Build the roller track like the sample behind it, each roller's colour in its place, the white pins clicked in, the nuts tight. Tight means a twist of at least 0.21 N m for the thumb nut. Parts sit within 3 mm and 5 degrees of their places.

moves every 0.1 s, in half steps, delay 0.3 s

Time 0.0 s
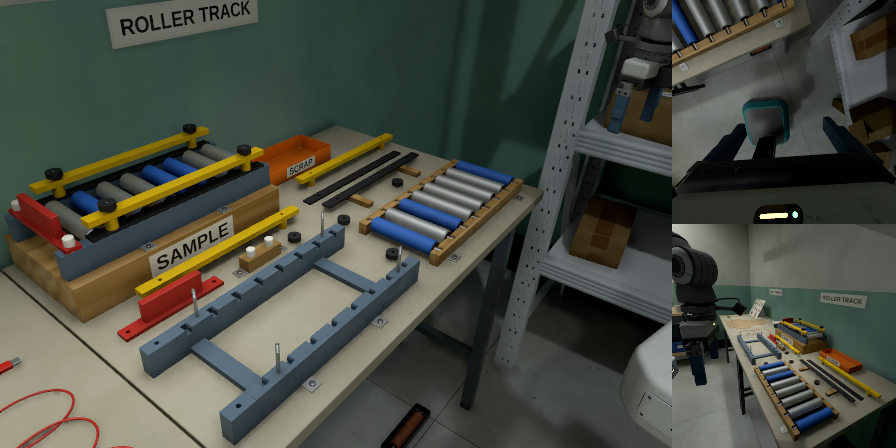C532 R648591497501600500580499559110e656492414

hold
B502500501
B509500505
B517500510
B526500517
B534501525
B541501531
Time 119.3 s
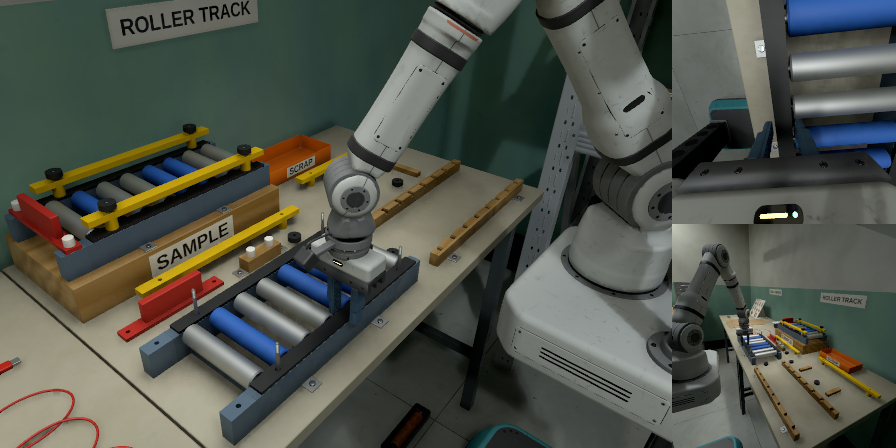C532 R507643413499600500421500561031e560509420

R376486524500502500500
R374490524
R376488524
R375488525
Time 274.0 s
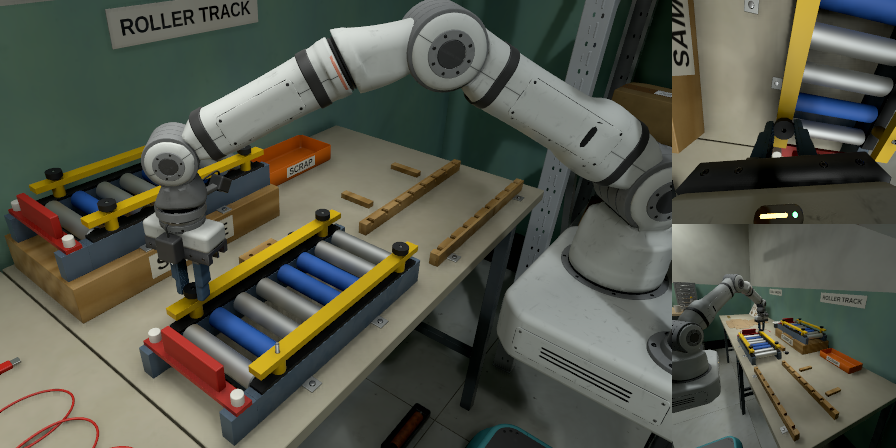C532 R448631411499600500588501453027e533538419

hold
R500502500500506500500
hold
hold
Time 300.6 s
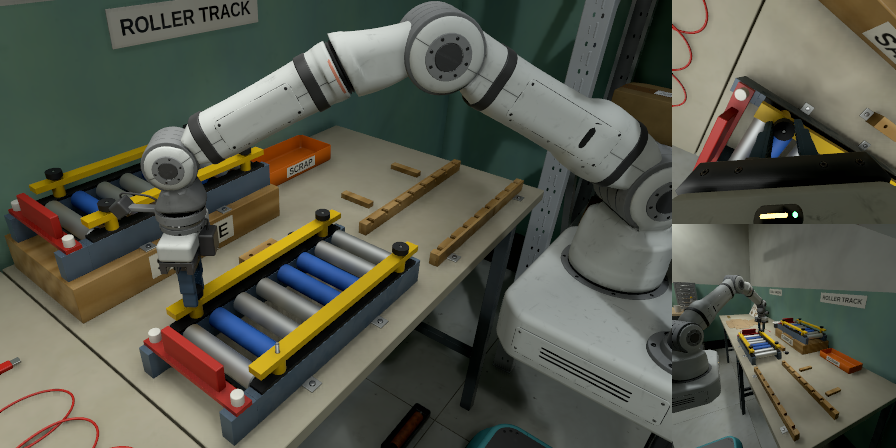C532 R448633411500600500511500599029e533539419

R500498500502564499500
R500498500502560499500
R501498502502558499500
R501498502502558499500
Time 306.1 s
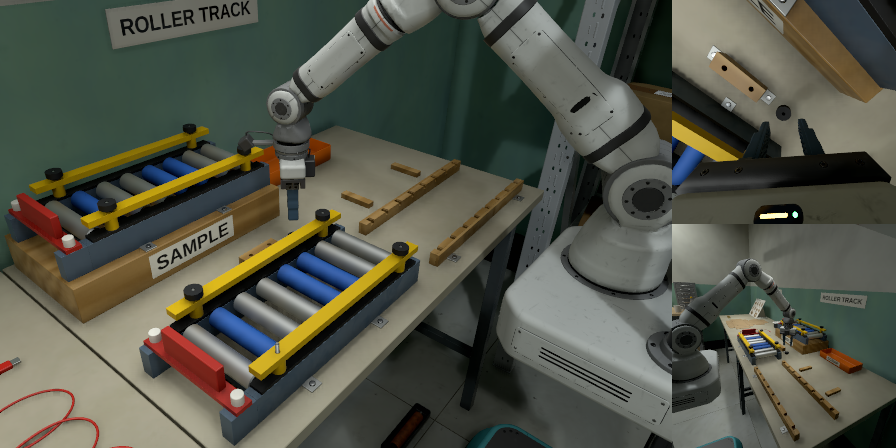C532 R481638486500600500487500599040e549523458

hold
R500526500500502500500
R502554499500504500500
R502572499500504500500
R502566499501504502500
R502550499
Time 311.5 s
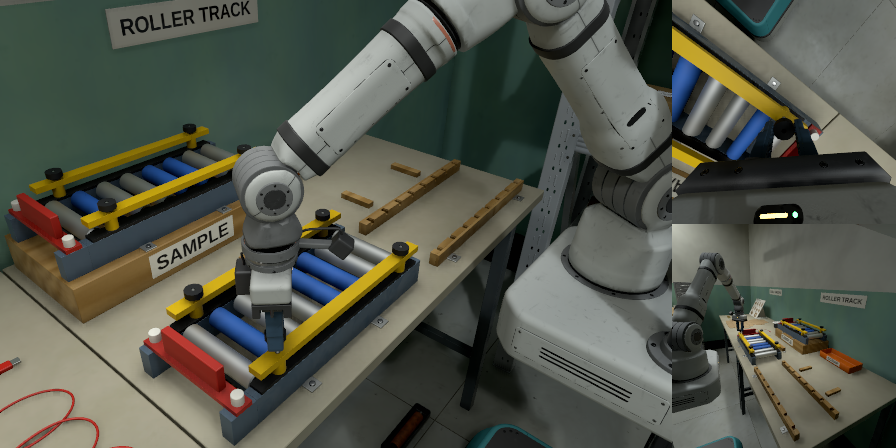C532 R483627383500600500509500400029e555516407

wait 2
R500500500
hold
R500502500
R500504500
R501506502
R503508501
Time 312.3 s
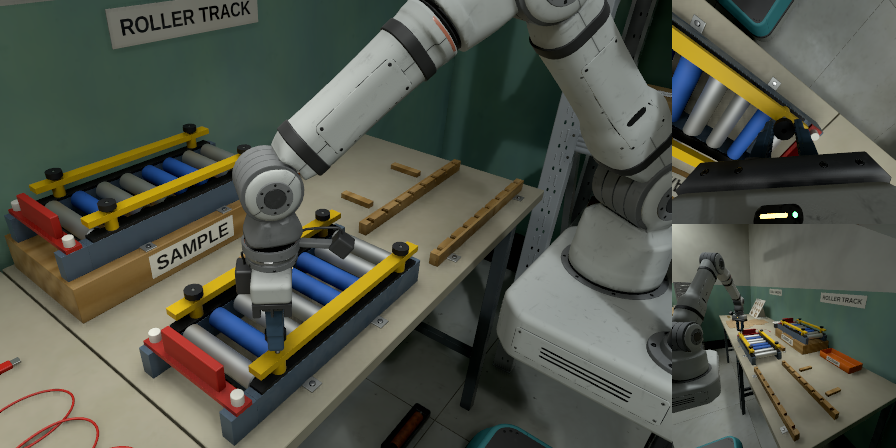C532 R483627383500600500509500400029e555515407

R503508501
R500510500
R500510500
R500514500
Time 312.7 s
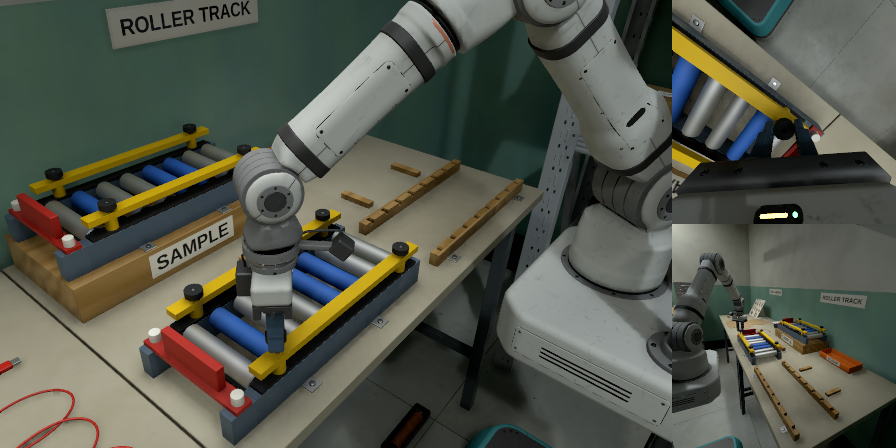C532 R483628383500600500509500400029e554516407

R500512500
R500510500
R500508500
hold
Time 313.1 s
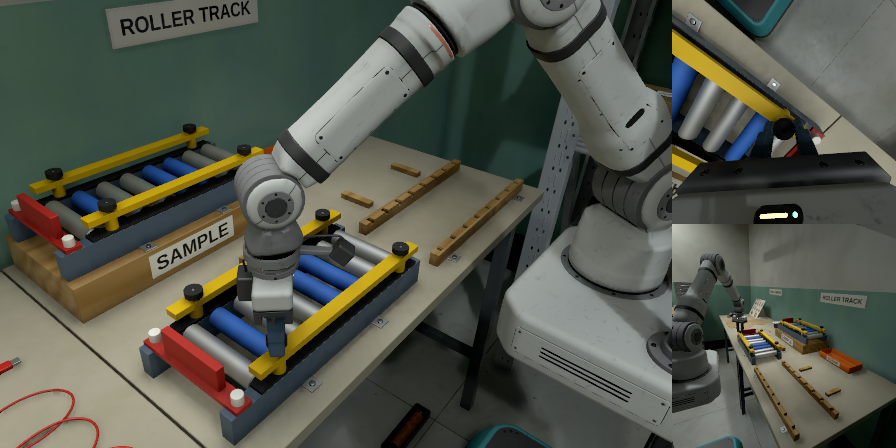C532 R483630383500600500509500400029e554517406

hold
R499502503500528500500
R499502503500560500500
R499502503500590500500
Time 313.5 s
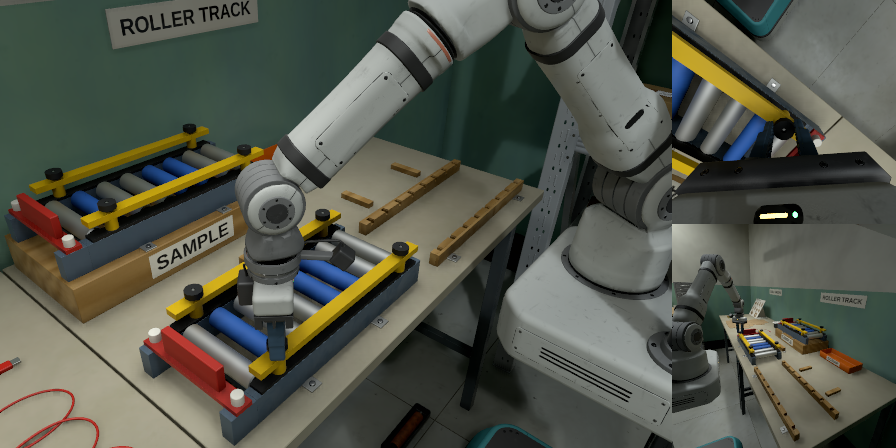C532 R483631383500600500509500400029e553517406

R499502503500606500500
R499502503502612499500
R499502503502614499500
R499502503502614499500
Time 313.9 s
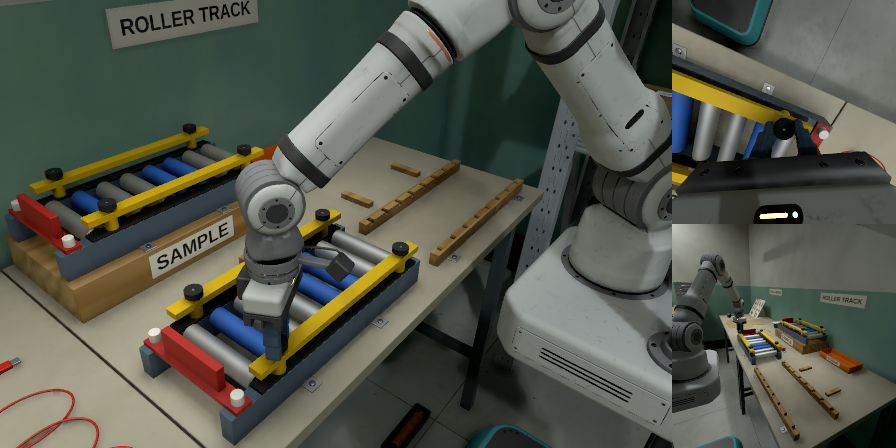C532 R483631383500600500474500403029e553517406

R499502503502616499500
R499502503502614499500
R499502503502614499500
R500502504502614499500
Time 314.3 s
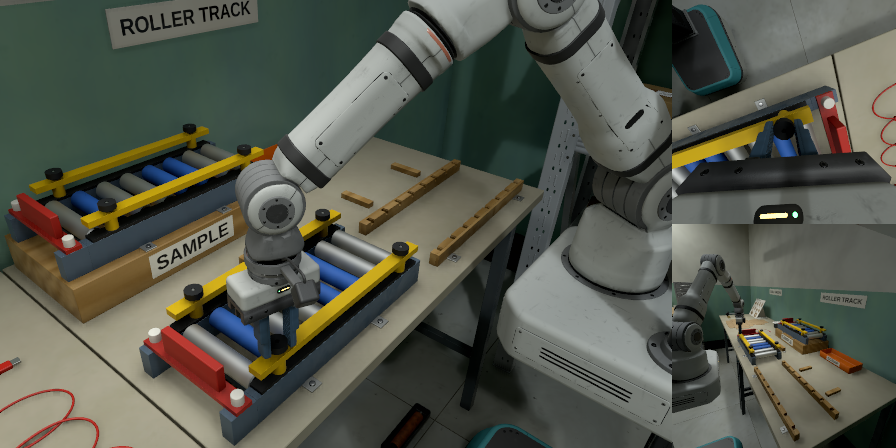C532 R483631383500600500414500449029e553517406

R500502504502610499500
R500502504502586499500
R502502504502560499500
R502502504501544497500
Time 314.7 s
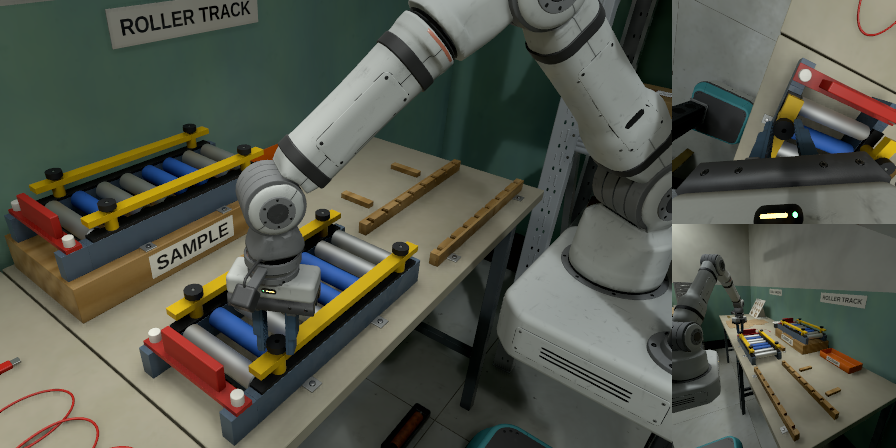C532 R483631383499600500403499525029e553517406

R502502504501538497500
R502502504501538497500
R502502504501544497500
R502502504501568497500
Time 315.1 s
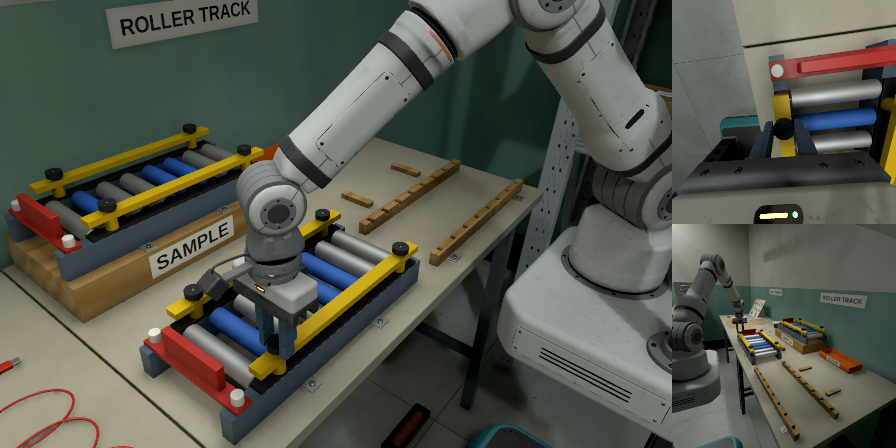C532 R483631383499600500426499567029e553517406

R502502504499594498500
R502502504499610498500
R501502502501614497500
R501502502499614498500
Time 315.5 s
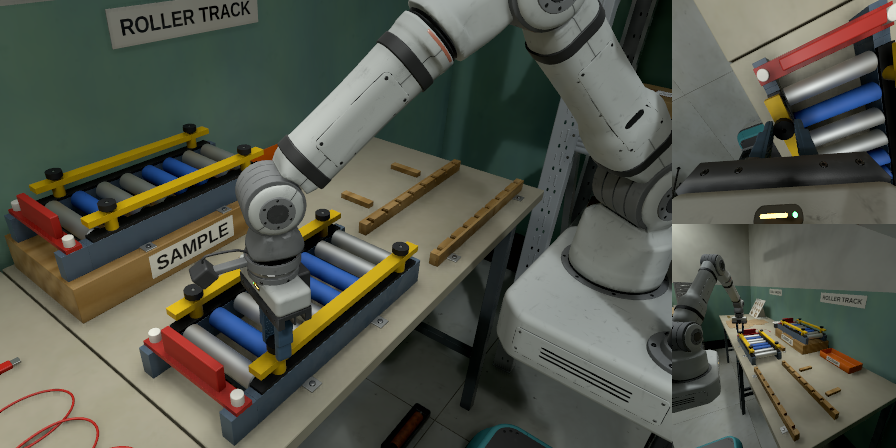C532 R483631383499600500451499587029e553517406

R501502502500610500500
R501502502500586500500
R501502502500558500500
R501502502500542500500
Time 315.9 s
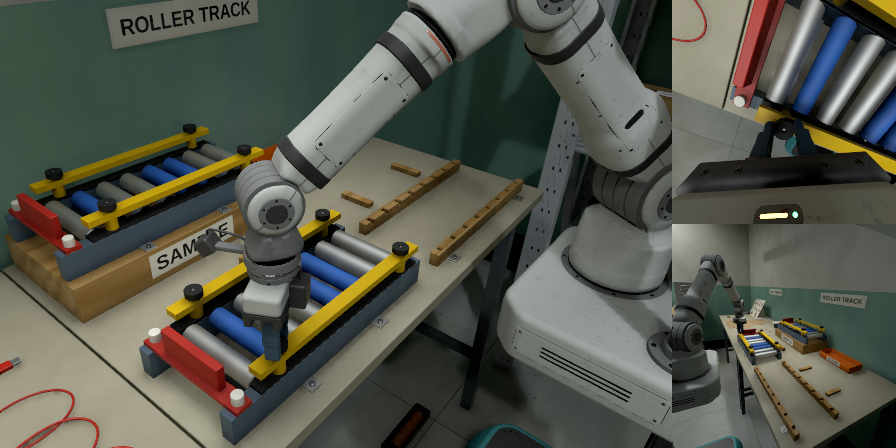C532 R483631383500600500525500597029e553517406

R501502502500540500500
R501502502500540500500
R501502502500544500500
R501504502500566500500
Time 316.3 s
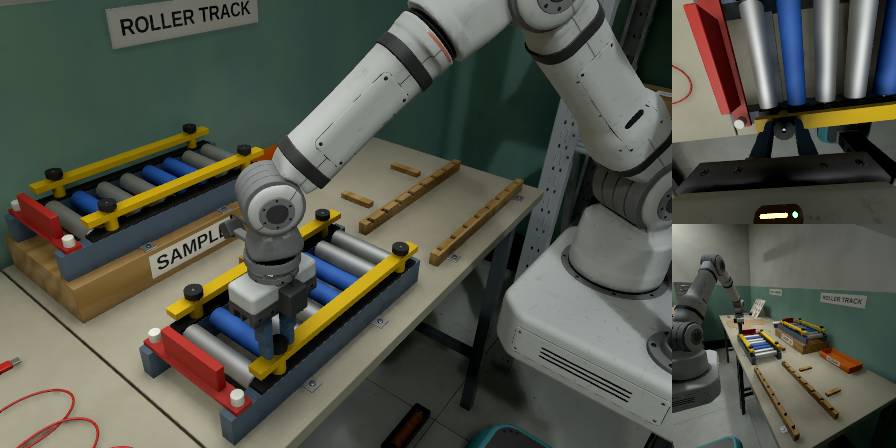C532 R483631383500600500567500575029e553517406

R501504502500594500500
R501504502500610500500
R500504500500614500500
R500504500500614500500
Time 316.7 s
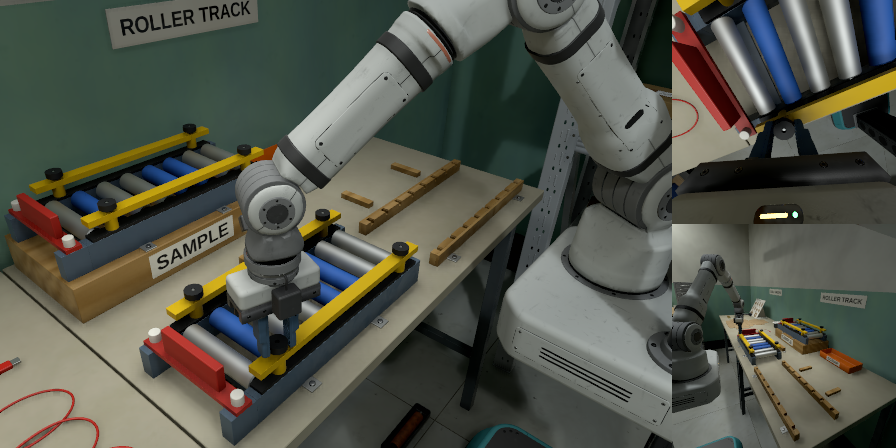C532 R483631383500600500588500548029e553517406

R500504500500614500500
R500504500500614500500
R500504500500608500500
R500504500500572500500
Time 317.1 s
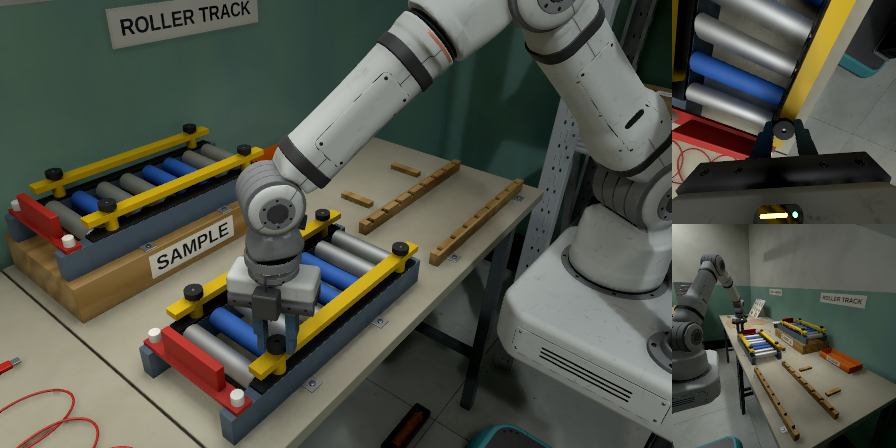C532 R483631383500600500597500474029e553517406

hold
hold
hold
R500500500
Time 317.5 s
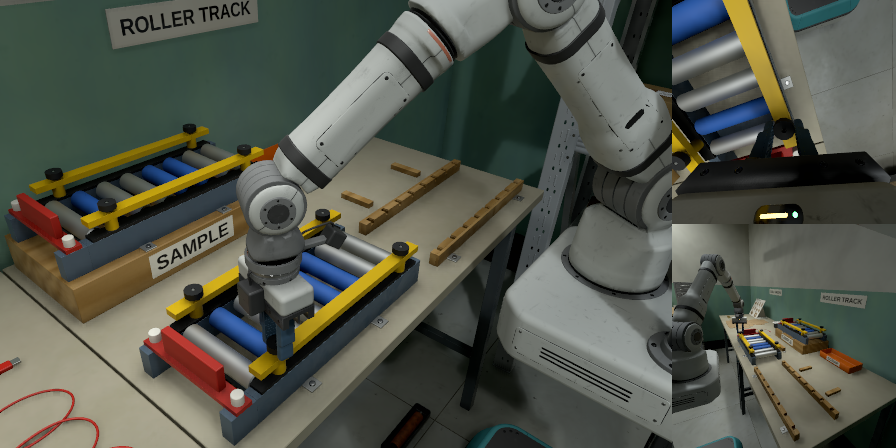C532 R483631383500600500558500419029e553517406

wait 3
R500502500500490500510
R498502501500474500508
R498504501500438500500
R500502500500406500500
R500500500500388500500
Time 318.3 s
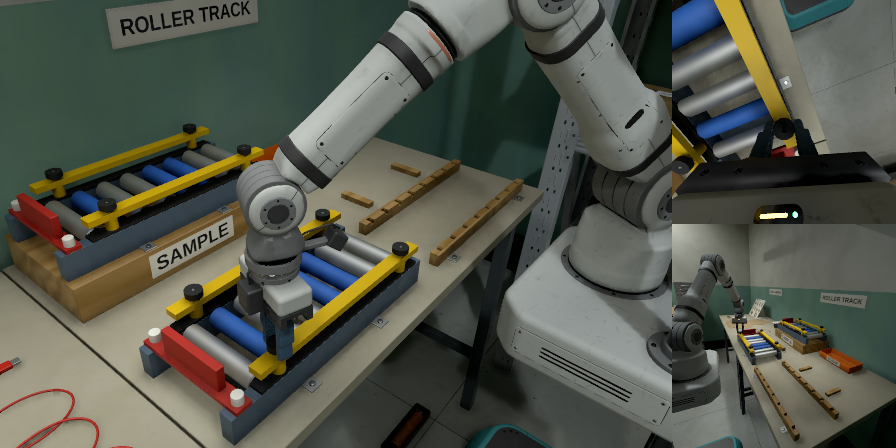C532 R483631383499600500558500419029e553517406

R500498500500384500500
R500500500500384500500
R500500500500384500500
R502500499500384500500
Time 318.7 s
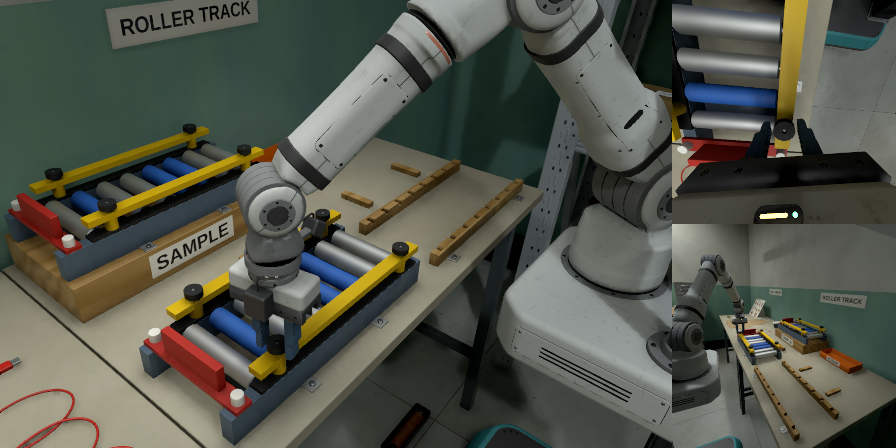C532 R483632383500600500593501463037e553517406

R500500500500384500500
R501500502499384498500
R501498502499384498500
R500498500500384500500
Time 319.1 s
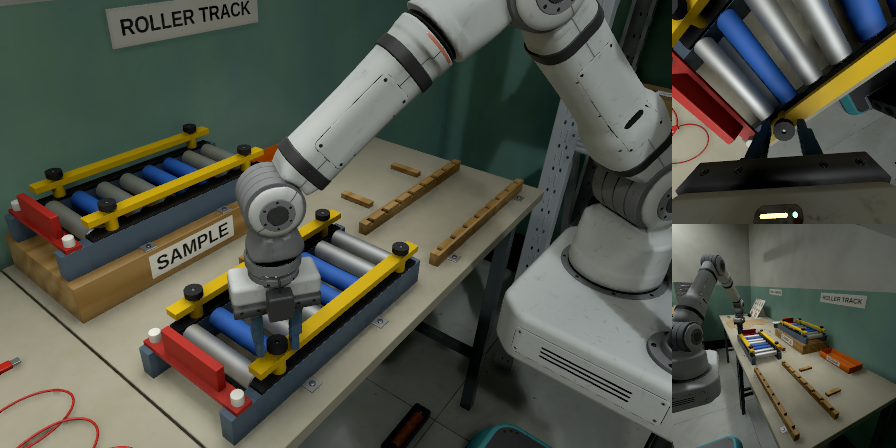C532 R483632383499600500591500541037e553517406

R499500498500384500500
R500500500500384500500
R500500500500384500500
R500500500498384501500
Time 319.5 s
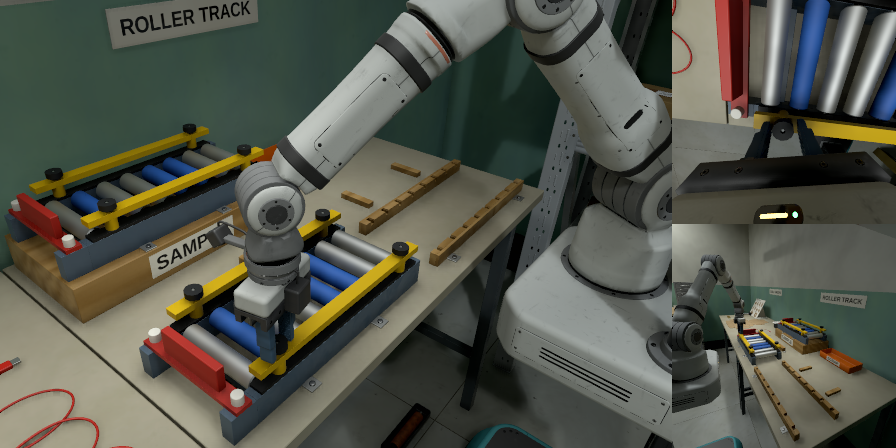C532 R483632383500600500533500594037e553517406

R502500499500384500500
R501500502500384500500
R500498500500382500500
R500500500500384500500
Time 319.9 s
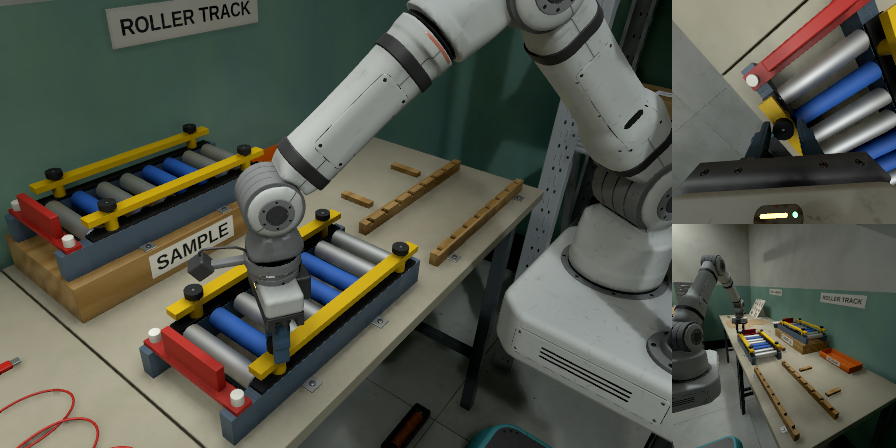C532 R483632383500600500455500589037e553517406

R500500500500384500500
R500500500500384500500
R500498500500384500500
R500500500500384500500
